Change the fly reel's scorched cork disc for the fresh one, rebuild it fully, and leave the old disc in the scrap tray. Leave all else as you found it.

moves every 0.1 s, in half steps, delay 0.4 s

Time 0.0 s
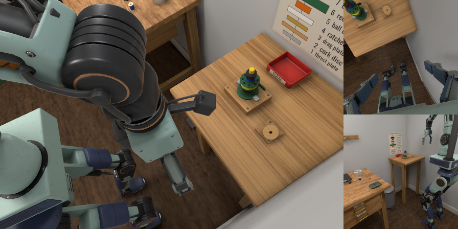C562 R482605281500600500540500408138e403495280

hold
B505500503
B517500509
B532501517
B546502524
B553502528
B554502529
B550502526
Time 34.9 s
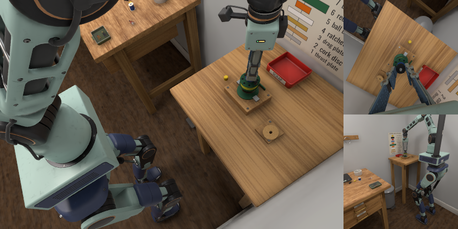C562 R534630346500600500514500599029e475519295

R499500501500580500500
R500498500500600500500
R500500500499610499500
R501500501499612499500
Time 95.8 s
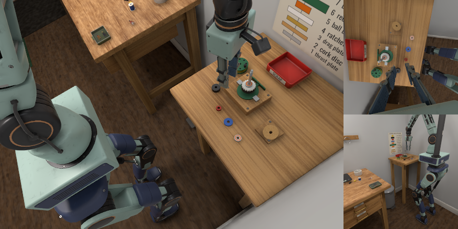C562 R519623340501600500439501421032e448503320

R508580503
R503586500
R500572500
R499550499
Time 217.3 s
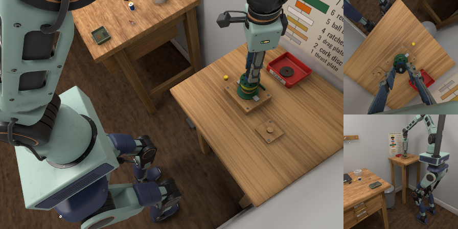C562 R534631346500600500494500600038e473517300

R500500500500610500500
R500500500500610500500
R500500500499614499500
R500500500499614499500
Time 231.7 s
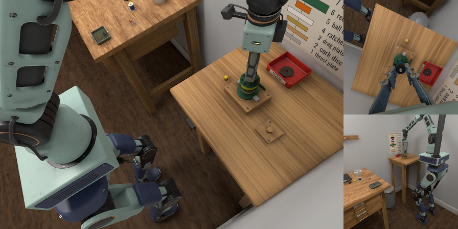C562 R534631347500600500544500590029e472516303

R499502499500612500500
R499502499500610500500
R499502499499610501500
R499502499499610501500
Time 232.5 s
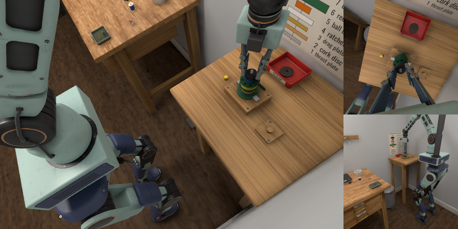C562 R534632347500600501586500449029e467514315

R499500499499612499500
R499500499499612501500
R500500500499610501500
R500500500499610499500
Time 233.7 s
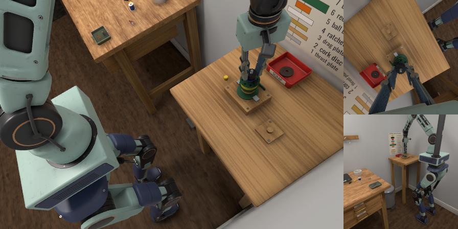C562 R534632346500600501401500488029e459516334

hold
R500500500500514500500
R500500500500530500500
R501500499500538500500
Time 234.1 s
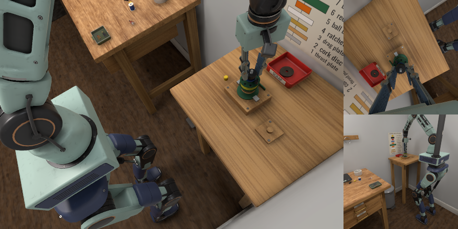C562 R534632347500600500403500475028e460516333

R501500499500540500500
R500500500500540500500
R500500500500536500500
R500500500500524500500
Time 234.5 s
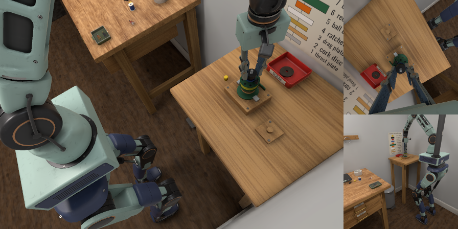C562 R534632347500600501401500484028e460516334

hold
hold
R500500500500502500510
R500500500500502500509
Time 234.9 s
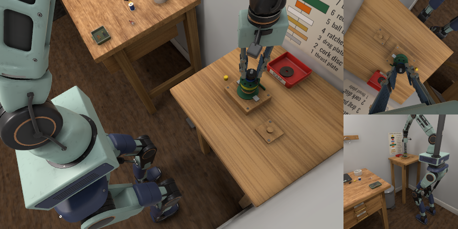C562 R534632346500600501401500511029e459517336

hold
R500500500
R500498500
R500488500
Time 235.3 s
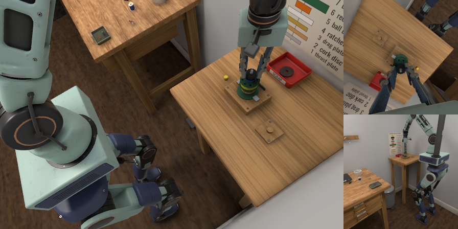C562 R534632346500600501401500515031e459517336

R500476500
R497460503
R496448507500498500500
R487458516500488500500
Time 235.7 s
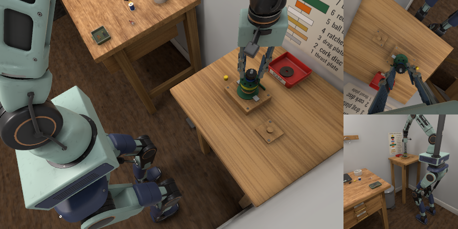C562 R534631346500600500401500516038e459517336

R479478527499478501487
R470496538499472501500
R467504544500468500500
R467510544501466501500
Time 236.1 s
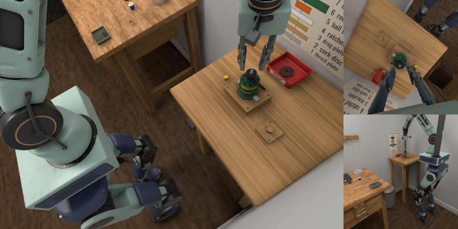C562 R533622347500600501401500515038e455514335

R467516541501464501500
R472524537500464500500
R474528531500466500500
R482534524500466500500
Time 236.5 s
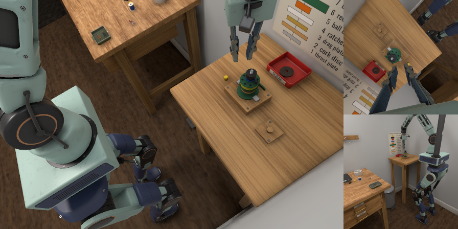C562 R526621356500600500400500492025e451511335

R489538517500466500500
R490544513500466500500
R490548510501464501500
R494552506501464501500
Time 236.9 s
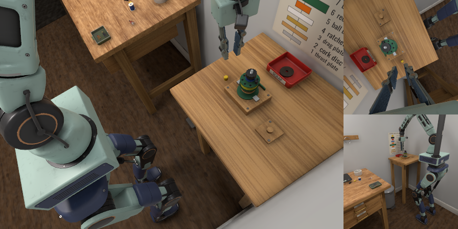C562 R520627363500600500406500467025e450511336

R499558501501466499500
R499564501501466499500
R500560500500468500500
R500550500500474500500
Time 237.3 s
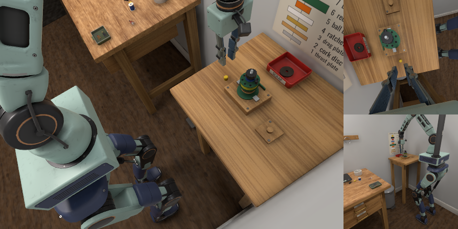C562 R518637366499600500418499443025e453514338

R500534500500482500500
R500518500501490499500
R500508500
R500504500500500500500
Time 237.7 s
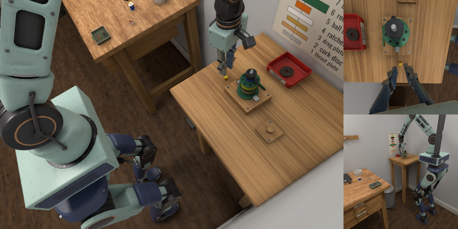C562 R518650366499600500435500424025e459519340

hold
hold
hold
R500512500
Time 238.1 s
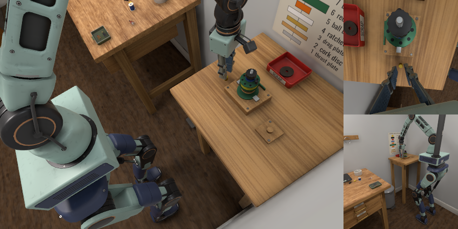C562 R518654366500600501440500420025e461521340

R500524500
R500528500
R500526500
R500516500
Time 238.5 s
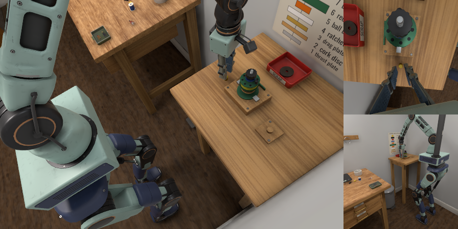C562 R518654366500600500439500420025e461522340

hold
hold
R500500500500500500475
hold
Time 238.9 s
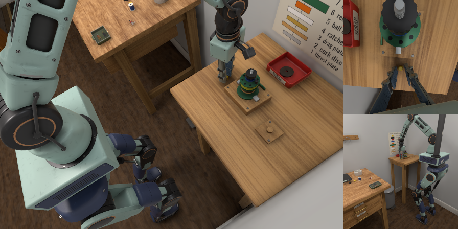C562 R518660366499600500439500420025e464525342

hold
hold
hold
hold
hold
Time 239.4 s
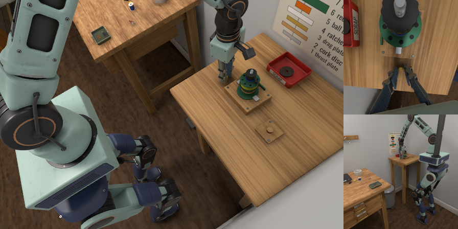C562 R518660366500600500439500420017e464525342

hold
R500488500
R501470499
R501442499
R500420500
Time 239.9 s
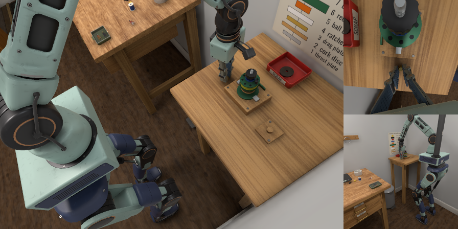C562 R518660366500600500439500420014e464525342

R500402500
R504394496
R516396482
R527406465
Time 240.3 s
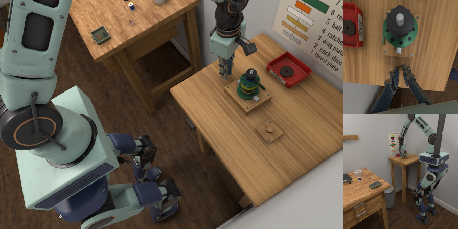C562 R519653366500600501439500420014e461521340

R544430445
R554456432
R553484434
R541504448
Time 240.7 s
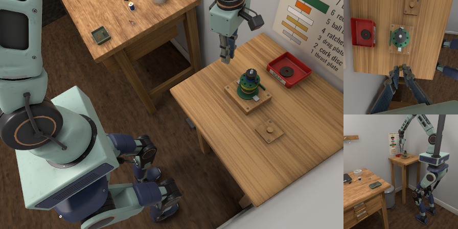C562 R520631364500600501439501420014e453512334

R524518470
R511522486
R504516496
hold
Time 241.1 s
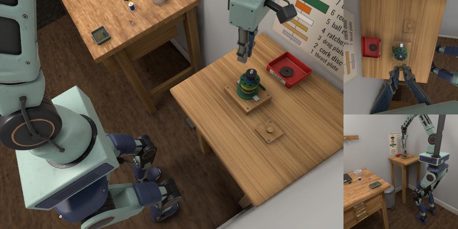C562 R530620351499600501439500420014e456510327

hold
hold
R499504499
R500508497
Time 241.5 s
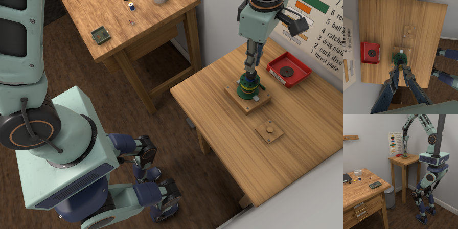C562 R534624347499600500439500420014e459512327

R500510497
R501510499
R500506500
hold
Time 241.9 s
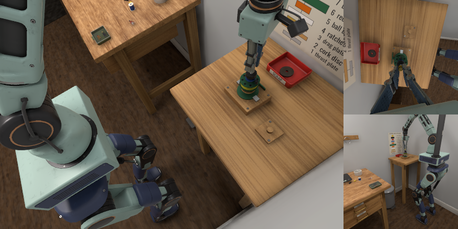C562 R533625347500600500439500420014e459512327

hold
hold
R500506500
R500512500
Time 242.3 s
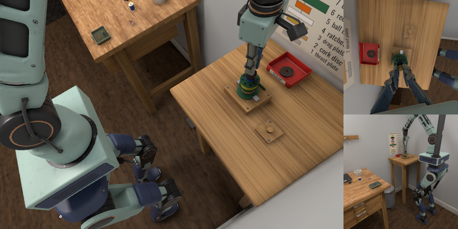C562 R534626347500600500439500420014e460513327

R500514500
R500514500
R500520500
R500526500
hold
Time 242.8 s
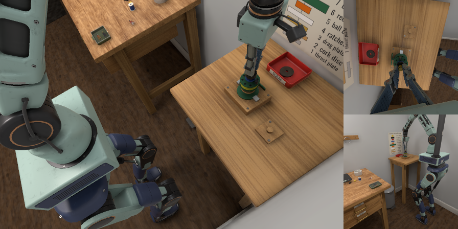C562 R534627347500600500439500420014e460513327

R500526500
hold
hold
R500516500
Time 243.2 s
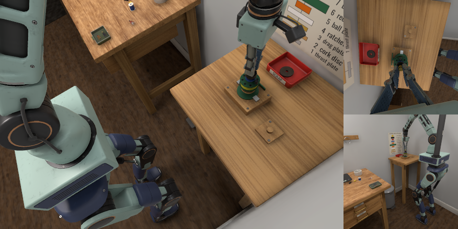C562 R534628347501600501439501420014e460513327

R500510500
R500504500
R500498500
R500496500
hold
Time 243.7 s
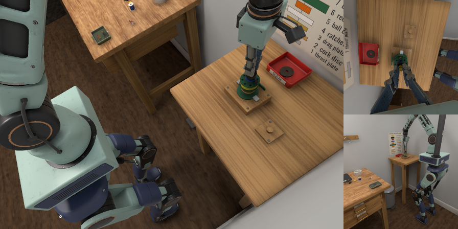C562 R534628347500600501439501420014e460513327

hold
R500500500
hold
hold
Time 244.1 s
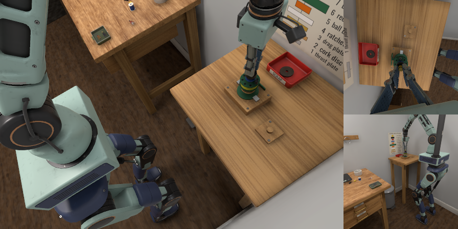C562 R534628347500600500439500420014e460513327

hold
R500500500500500500510
R500500500500500500509
hold
hold
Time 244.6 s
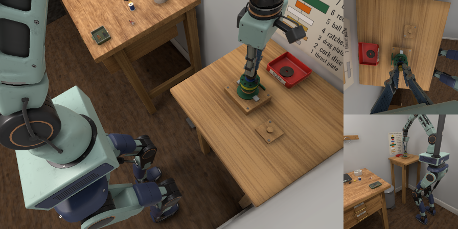C562 R534628347500600500439500420014e460513327

R500496500
R500484500
R500468500
R497448500
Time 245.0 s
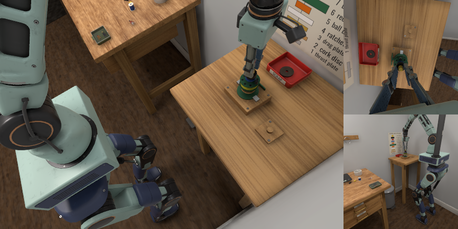C562 R534628347500600501439500420023e460513327

R486436500500500500540
R465436498500500500540
R442444498499500501540
R421460500499500501540
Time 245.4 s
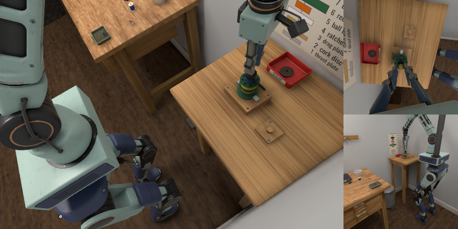C562 R534623347500600500439500420023e459512327

R412472500501500501540
R418478500501500501540
R435482497499500501536
R458490500
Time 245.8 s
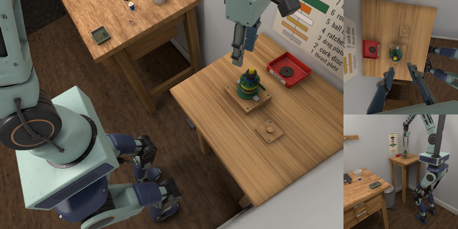C562 R524610347500600500440500420053e449505323

R476496501
R490498501
hold
hold
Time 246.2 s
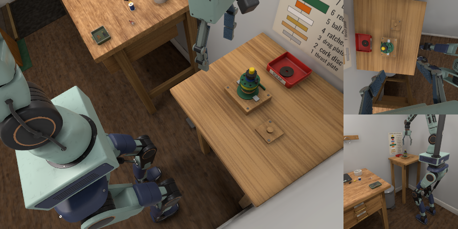C562 R508605346501600500440501420109e435498316

hold
hold
hold
hold
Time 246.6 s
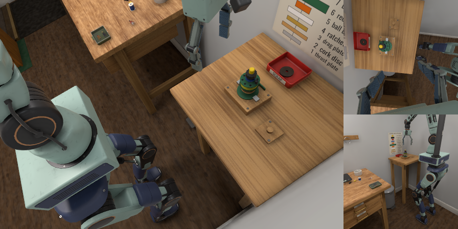C562 R506605346500600500440500420110e433497314

hold
hold
hold
hold
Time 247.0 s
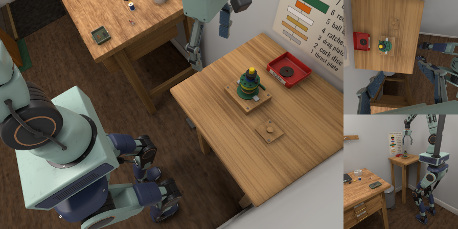C562 R506605346500600500440500420110e433497314

hold
hold
hold
hold
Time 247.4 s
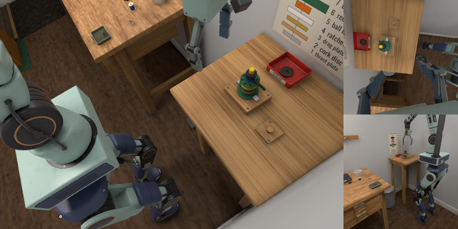C562 R506605346500600500440500420110e433497314

done
